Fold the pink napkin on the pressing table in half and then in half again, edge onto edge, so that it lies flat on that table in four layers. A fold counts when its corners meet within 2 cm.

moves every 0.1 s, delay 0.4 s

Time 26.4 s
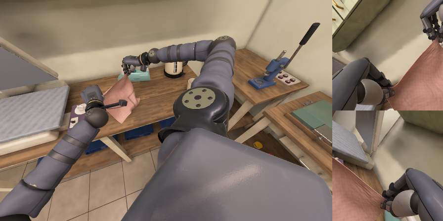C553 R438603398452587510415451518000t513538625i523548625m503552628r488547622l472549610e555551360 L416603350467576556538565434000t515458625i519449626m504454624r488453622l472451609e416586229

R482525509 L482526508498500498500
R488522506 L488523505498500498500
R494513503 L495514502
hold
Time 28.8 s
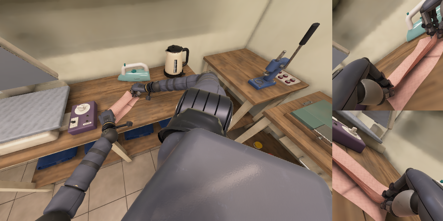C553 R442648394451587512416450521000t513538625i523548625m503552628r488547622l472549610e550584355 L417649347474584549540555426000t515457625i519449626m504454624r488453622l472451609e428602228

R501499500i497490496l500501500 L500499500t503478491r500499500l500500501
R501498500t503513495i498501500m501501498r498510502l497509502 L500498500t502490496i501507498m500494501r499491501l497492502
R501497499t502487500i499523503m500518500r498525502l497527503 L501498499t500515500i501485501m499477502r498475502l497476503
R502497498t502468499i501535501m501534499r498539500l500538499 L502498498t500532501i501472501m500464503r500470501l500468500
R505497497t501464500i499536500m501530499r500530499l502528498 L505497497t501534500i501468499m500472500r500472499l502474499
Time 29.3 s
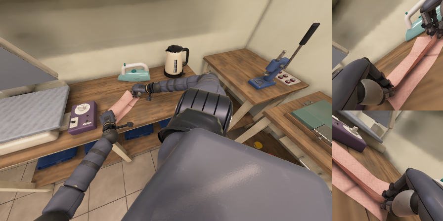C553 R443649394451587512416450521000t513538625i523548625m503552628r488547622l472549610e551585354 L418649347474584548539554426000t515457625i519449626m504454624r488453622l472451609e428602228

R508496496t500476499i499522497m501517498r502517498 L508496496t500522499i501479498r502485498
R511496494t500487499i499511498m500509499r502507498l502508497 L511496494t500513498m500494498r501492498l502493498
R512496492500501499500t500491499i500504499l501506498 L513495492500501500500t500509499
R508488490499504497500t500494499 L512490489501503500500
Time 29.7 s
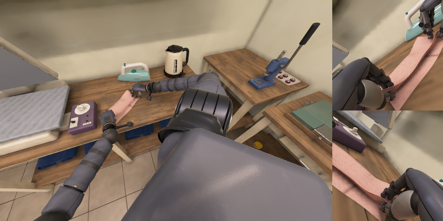C553 R443648393451587512416450521024t515528625i522566629m503568627r486571624l468574613e552584354 L418648346474584548540554426020t515469625i520437627m503433627r486432624l469429612e427602228

R499481485497506494500t500499500r500501500 L509485483502506500500t500500501l500499500
R485480477495508492500t500502500m500500499 L503482473502509500500t500498501e473495471
R474482472495509491500e482481514 L497483464503510500500e468492461
R468485471495511490500t500502500e478506508 L490485459503510500500t500498500e469490454
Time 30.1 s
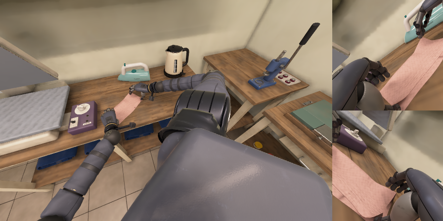C553 R448646391452587512416451522070t515504624i521589626m504588626r487589622l473588610e556581353 L422646344475584548539554426061t515492624i521416625m504417625r488416621l472414609e426603225

R464490469494511489500e471530502 L485487456503511501500e472489449
R460494467494511489500e460546497 L482489454503512501500e475487446
R456498467494511489500e447550493 L478492453503512500500e480486444
R457502470494512488500 L474494453503512500500e487487444
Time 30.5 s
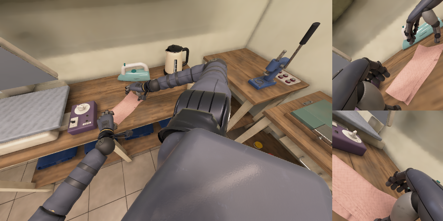C553 R443638382463592512415461535071t515503624i521589626m504589625r487590621l472591608e554571358 L425639333480582554530557424061t515492625i521416625m504416625r488415621l472413609e416601212

R462507475494512488500 L472496453503512500500e494490445
R473510482495511490500 L474498456503512500500e500494451
R486511491496509492500 L476499462503512500500
R495508497497506494500 L481499472503511500500
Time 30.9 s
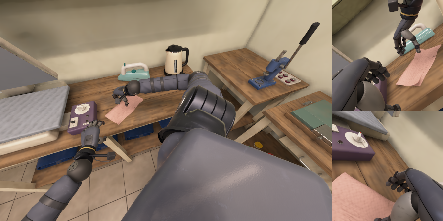C553 R426636368481598508417480552070t515504624i521589626m504589625r487590621l472592608e536588357 L417634313488579560516561422060t515491624i521416625m504416625r488415621l472413609e405596189

R499504500 L487500482503509500500
L493501490502506500500
L497500496
L500500499500501500500
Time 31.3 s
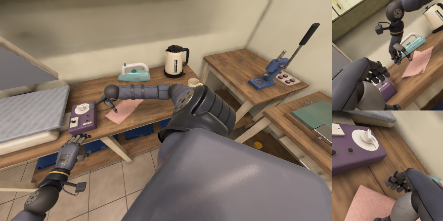C553 R415640359498600502425497566070t515504624i521589626m504589625r487590621l472592608e515599352 L407632294499576565502565424060t515491624i521416625m504416625r488415621l472413609e405593168

hold
hold
R505498507499499499500
R512494515498497497500
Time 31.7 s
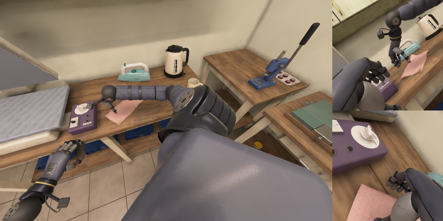C553 R414641359500600500426500567070t515504624i521589626m504589625r487590621l472592608e513600351 L403632289505574567494567426060t515491624i521416625m504416625r488415621l472413609e407594163

R522490527497496496500
R530488537496495496500
R534489542496494495500
R534490543496494495500
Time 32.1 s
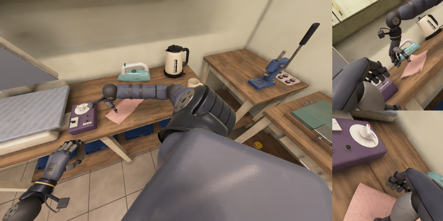C553 R416640361502600499425502566070t515504624i521589626m504589625r487590621l472592608e514599352 L403632289506574567494567426060t515491624i521416625m504416625r488415621l472413609e407594163

R534495543496494495500
R532500540496494495500
R523506528496495495500
R512510515497497496500
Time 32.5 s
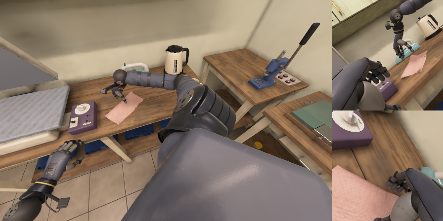C553 R429635377509599494420511559070t515504624i521589626m504589625r487590621l472592608e523590358 L403632289506574567494567426060t515491624i521416625m504416625r488415621l472413609e406594163

R502514507
R496516504
R494516503
R492515504
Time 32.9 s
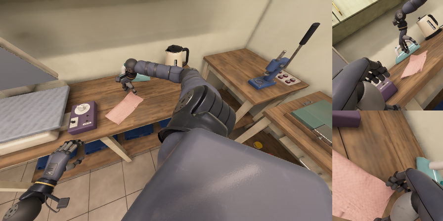C553 R441636392517598489417520552070t515504624i521589626m504589625r487590621l472592608e530583360 L403632289506574567494567426060t515491624i521416625m504416625r488415621l472413609e406594163

R491513505
R491512505
R494510504
R495508503 L500499500
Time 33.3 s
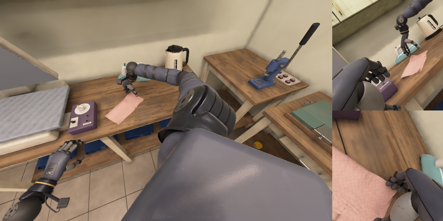C553 R440643394518598488417521551070t515504624i521589626m504589625r487590621l472592608e527586360 L403632289506574567494567426060t515491624i521416625m504416625r488415621l472413609e407594163

R497505502
R499502501 L500500500
R500497501
R500493500
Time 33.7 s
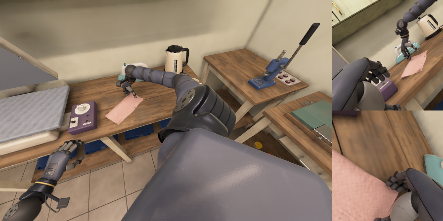C553 R436648396518598489417521551070t515504624i521589626m504589625r487590621l472592608e522589358 L403632289506574567494567426060t515491624i521416625m504416625r488415621l472413609e407594163

R500489498501501501500
R498486493502503502500
R494484481503504503500
R489483469503505504500
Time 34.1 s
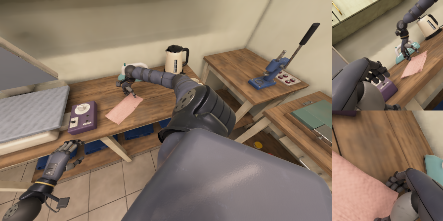C553 R436648396518598489417521551070t515504624i521589626m504589625r487590621l472592608e520590358 L403632289506574567494567426060t515491624i521416625m504416625r488415621l472413609e407594163

R485487460503506504500
R483492454503506504500
R482497451503506504500
R482501452503506504500e490514492
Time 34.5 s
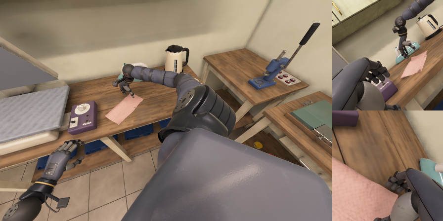C553 R433642390514599492419516556070t515504624i521589626m504589625r487590621l472592608e523588358 L403632289506574567494567426060t515491624i521416625m504416625r488415621l472413609e406594163

R484505457503505504500
R487507465503505504500
R491509476502505503500
R495509487502504503500
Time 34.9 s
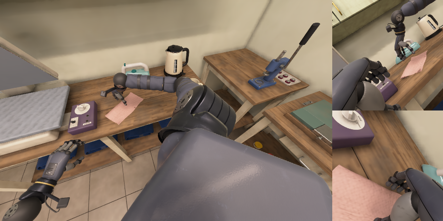C553 R426639370507600496424508564070t515504624i521589626m504589625r487590621l472592608e523592356 L403632289506574567494567426060t515491624i521416625m504416625r488415621l472413609e407594163

R499505495
hold
hold
hold
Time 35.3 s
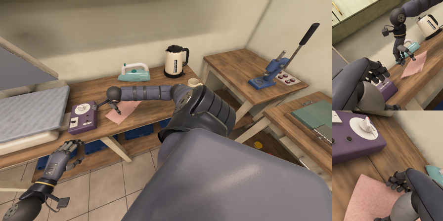C553 R421642357501600500429501570070t515504624i521589626m504589625r487590621l472592608e519599352 L403632289506574567494567426060t515491624i521416625m504416625r488415621l472413609e407594163

R500508502
R500515503500501500500
R500516502
R500513500
R500510499
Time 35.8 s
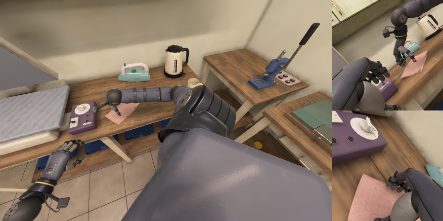C553 R421643356500600501429499571070t515504624i521589626m504589625r487590621l472592608e519601351 L403632289506574567494567426060t515491624i521416625m504416625r488415621l472413609e407594163

R500507499
R500506500
R500504500500499500500
R502503498500495499500
